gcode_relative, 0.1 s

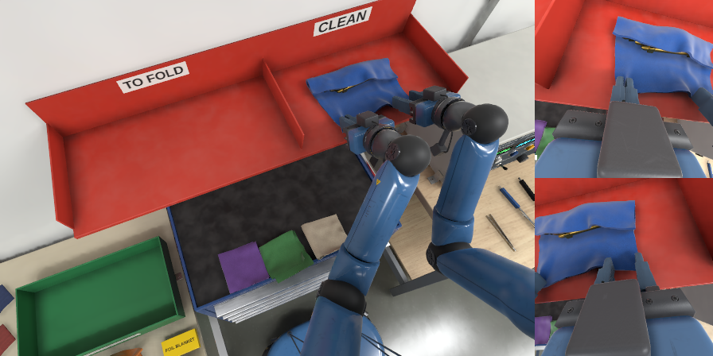R 608 -331 352, 82 0 -58, 0 -100 0, 38. L 604 -163 354, 81 -1 -58, -1 -100 1, 4. Base. Camera 244 177 991, 42 -15 -90, -38 -93 -2

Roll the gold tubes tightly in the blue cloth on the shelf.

T1 G91 G1 X0.0 Y0.0 Z-2.0
T2 G91 G1 X0.0 Y0.0 Z0.0 A0.0 B0.0 C0.0 S4.2
